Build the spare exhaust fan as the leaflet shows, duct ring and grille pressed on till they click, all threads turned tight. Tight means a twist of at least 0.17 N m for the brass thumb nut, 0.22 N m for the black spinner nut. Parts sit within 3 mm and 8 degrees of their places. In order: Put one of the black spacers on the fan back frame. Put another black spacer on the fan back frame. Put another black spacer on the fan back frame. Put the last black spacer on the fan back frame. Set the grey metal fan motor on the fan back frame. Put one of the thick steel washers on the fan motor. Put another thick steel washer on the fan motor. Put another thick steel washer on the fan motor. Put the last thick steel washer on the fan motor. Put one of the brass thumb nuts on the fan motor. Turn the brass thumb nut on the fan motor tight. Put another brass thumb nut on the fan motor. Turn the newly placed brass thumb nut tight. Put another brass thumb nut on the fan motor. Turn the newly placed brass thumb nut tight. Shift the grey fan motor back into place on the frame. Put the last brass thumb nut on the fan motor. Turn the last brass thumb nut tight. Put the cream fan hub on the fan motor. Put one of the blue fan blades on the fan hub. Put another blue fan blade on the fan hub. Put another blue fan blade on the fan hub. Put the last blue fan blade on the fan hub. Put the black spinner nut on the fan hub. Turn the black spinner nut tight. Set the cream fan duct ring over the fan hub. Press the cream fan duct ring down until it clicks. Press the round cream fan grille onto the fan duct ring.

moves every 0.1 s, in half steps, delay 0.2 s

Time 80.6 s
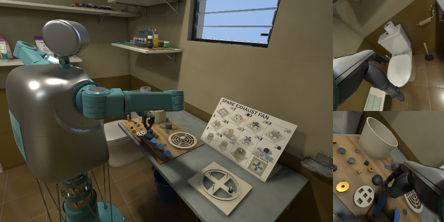C525 R484638485500600501571499571004t515534624i516560625m507544564e515566419 L369616558500600500472500404095t515512623i521394624m504394625e301534512

R586496403498516499500e520486377
R585496400498516499500e509486372
R583498400500516500500e497488371
R583498400500514500500e485488372
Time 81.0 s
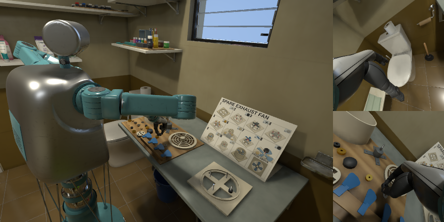C525 R503637466500600501578499562004t515534624i516560625m507545564e523562393 L369617558500600500472500404095t515512623i521394624m504394625e301533512

R581500397498514499500
R577500396498516499500
R576502394498516499500
R576502394500516500500
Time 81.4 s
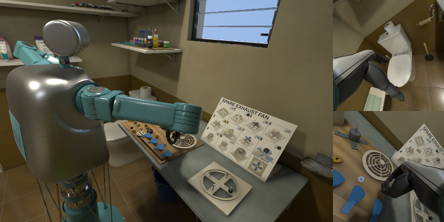C525 R520637444500600501584500554004t515534624i516560625m507545564e520560366 L369616558501600500472500404095t515512623i521394624m504394625e301533512

R575502392500516500500
R573504391500516500500
R571504391501514498500
R569506390499514498500e441502441
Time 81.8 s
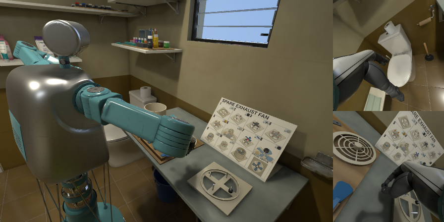C525 R536637422500600500590500544004t515534624i516560625m507545564e509560343 L369616558500600500472500404095t515512623i521394624m504394625e301533512

R567506389498516499500e449504451
R560506398500514500500e458504464
R548504412500512500500
R536502435500508500500
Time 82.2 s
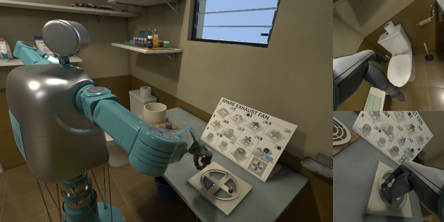C525 R551638399500600500594500534004t515534624i516560625m507545564e497561330 L369616558500600500472500404095t515512623i521394624m504394625e301533512

R523502459500506500500
R514502477t503512497m500500499
R507502488499502498500
hold
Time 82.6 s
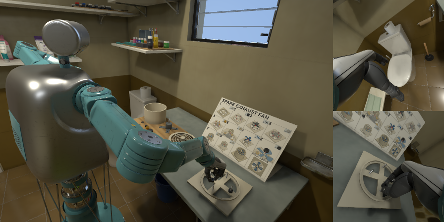C525 R559639384500600501596500528004t515534624i516560625m507545564e492561326 L369616558500600500472500404095t515512623i521394624m504394625e301534512

R501500498
hold
hold
hold
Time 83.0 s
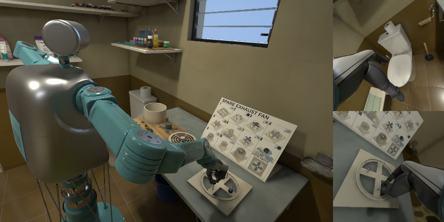C525 R560639383501600500596499527004t517533624i516560625m507545563e492561326 L369616558500600500472500404095t515512623i521394624m504394625e301534512

R501504498499500502500
R501508496
R501510498
R498510499
R498508499
